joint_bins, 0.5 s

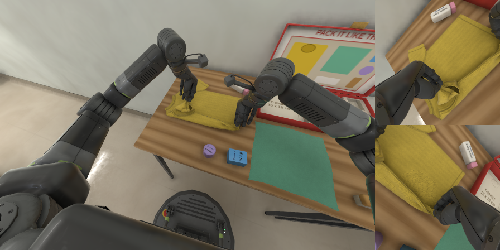R joints 81 32 -67 105 69 -99 67, 467 -92 33, -45 5 -89, 89 2 -45, 0, tips 14 45 122, 17 57 126, 4 53 124, -12 49 122, -28 51 110. L joints 76 28 -50 92 65 -102 31, 530 126 62, -39 5 -92, -86 33 39, 0, tips 14 -50 120, 21 -54 125, 4 -53 124, -12 -50 122, -28 -51 109. Torso joints 185. Base. Camera 149 19 455, 53 16 -83, 24 -97 -4

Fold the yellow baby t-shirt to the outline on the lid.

128 122 129 107 140 126 116 0 128 128 128 128 128 128 128 128 128 128 128 128 128 128 128 131 114 121 91 124 129 121 0 128 128 128 128 128 128 128 128 128 128 128 128 128 128 128 128 128 128 128
